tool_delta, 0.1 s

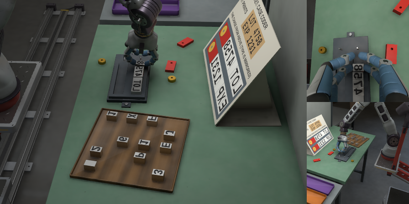R -47 875 1400, -8 90 43, 99 11 -5, 6, tips 18 -13 143, 18 9 143, -18 21 146, -18 -20 146. Camera 927, 0 60 80, 100 1 0

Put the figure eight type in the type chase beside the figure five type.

R497497504491500496499t500500500i500499500m500488496r500513496
